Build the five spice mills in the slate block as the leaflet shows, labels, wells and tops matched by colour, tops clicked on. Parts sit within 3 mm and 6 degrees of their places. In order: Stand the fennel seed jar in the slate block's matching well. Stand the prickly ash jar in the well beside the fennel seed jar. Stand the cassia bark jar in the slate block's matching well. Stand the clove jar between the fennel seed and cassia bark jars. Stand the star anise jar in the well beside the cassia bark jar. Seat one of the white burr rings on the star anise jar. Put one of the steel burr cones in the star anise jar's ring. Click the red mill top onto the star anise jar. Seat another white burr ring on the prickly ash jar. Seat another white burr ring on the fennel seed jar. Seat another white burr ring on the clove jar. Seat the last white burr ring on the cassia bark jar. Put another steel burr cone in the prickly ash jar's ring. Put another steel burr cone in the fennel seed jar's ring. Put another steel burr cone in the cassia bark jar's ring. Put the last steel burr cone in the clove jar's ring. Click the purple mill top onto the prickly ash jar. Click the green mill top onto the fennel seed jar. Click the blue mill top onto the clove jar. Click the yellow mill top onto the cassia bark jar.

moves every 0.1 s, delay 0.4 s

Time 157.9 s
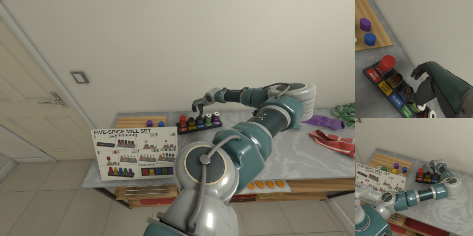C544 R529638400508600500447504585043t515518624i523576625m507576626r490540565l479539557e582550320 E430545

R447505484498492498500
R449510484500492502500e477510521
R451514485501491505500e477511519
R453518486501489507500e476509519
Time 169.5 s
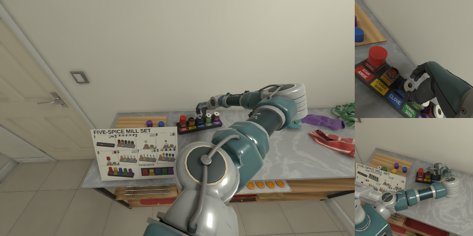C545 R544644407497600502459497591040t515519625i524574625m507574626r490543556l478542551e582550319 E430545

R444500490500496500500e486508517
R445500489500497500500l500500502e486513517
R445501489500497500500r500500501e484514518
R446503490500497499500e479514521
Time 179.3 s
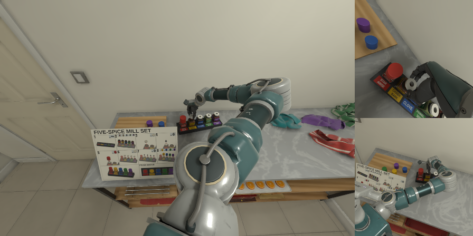C545 R528644403506599486459515590029t515525624i524569626m506568625r490543556l478541551e576553327 E430545

R499505499
R499504499
hold
R498500500
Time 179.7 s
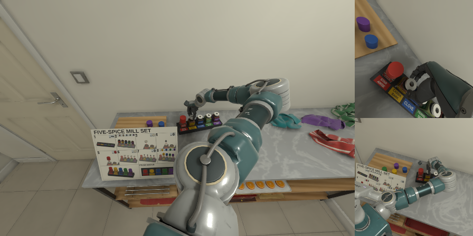C545 R529647403505599486459515590029t515525624i524569626m506568625r490543556l478541551e576553328 E430545

R498500501
R498500501501500500500
R499501500503500501500
R499502498505500502500
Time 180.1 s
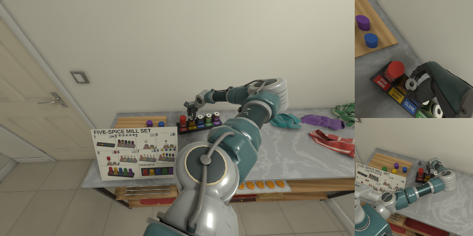C545 R528648403505599486459515590029t515525624i524569626m506568625r490543556l478541551e575554328 E430545

R500503496507500503500
R501503495509500503500
R501503495508500503500
R500502495506500503500
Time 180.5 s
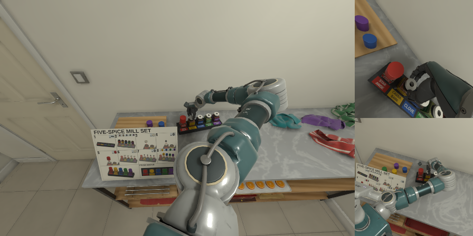C544 R528649404503599490459511591029t515525624i524569626m506568625r490543556l478541551e575554328 E430545

R499501496504500502500
hold
hold
hold
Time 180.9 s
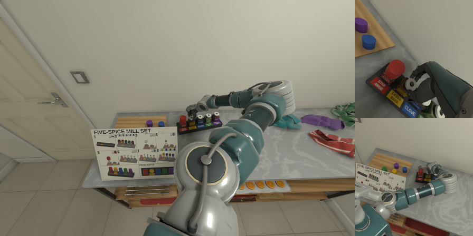C544 R529650403499600500459499591029t515525624i524569626m506568625r490543556l478541551e579555324 E430545

Rt503511498
Rt502508499i499494499
Rt500503500i500498500m500499500
Rt499500500i500501500m500501500
Rt500499500i500501500m500502500
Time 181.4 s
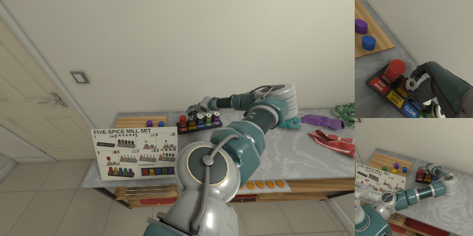C544 R529650403498600502459497591029t515524624i524569626m506568625r490543556l478541551e580556323 E430545

R499497498t500498500i500502500m500502500
R498487499t500498500i500502500m500503500
R497476498t500495500i500505500m500506500r500499501l500499501
R491470496500499500500t500495500i500506500m500506500r500499502l501498503
R485470493499496499500i500504500r500498506l501498505
R482480493497490496500m500502500r500499504e495490505
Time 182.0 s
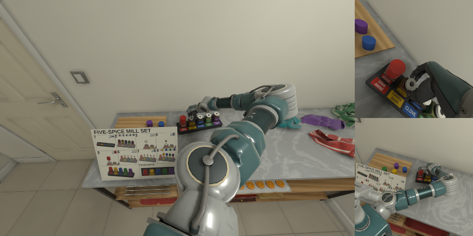C545 R529648402498600502459497591034t515522625i524572626m506570625r490543556l478541551e580554323 E430545

R481492494496485494500r500497504
R476498493495483494500r500498503l500500502
R471498491495482494500r500499503
R470498489496482494500l500500502
